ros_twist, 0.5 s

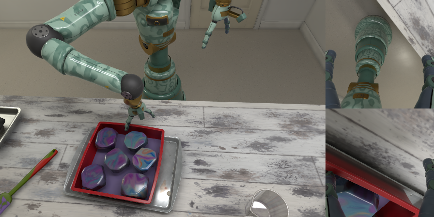R 305 -329 903, 1 0 -100, 21 98 0, 83, tips 0 -51 96, 0 49 97. L 353 -59 1118, 0 0 -100, 0 -100 0, 83, tips 0 50 96, 0 -49 97. Camera 644 -487 1463, -47 36 -80, 65 76 -5

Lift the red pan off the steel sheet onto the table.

right_twist: {linear: {x: -0.035, y: 0.039, z: 0.018}, angular: {x: 0.00, y: 0.00, z: 0.00}}
right_gripper: {position: 0.083}
right_thumb: {thumb_x: 0.000, thumb_y: 0.002, thumb_z: 0.000}
right_index: {index_x: 0.000, index_y: 0.000, index_z: 0.000}
left_twist: {linear: {x: 0.000, y: 0.000, z: 0.000}, angular: {x: 0.00, y: 0.00, z: 0.00}}
left_gripper: {position: 0.083}
left_thumb: {thumb_x: 0.000, thumb_y: 0.000, thumb_z: 0.000}
left_index: {index_x: 0.000, index_y: 0.000, index_z: 0.000}
